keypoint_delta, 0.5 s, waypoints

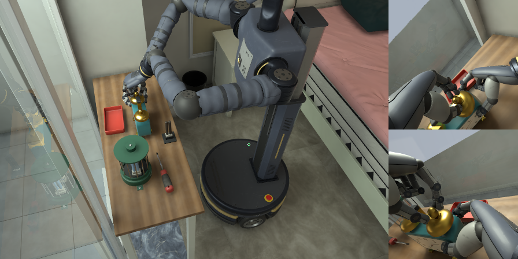R -243 1036 1031, 25 46 -85, -96 0 -29, 52, tips 16 13 124, 24 80 125, 7 80 125, -10 43 56, -22 42 51. L -239 968 1017, 0 100 1, 100 0 1, 18, tips 16 -29 124, 25 -62 126, 6 -63 125, -10 -41 57, -22 -42 51. Base. Camera 1124, 1 77 64, 100 -1 0

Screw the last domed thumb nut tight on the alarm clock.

R500501500486499495514499504t502530494i499486498m499485497r500500500l500500500 L499501502485500534517501462t499500500i499497500m500499500r500501508l501503507 B500500500
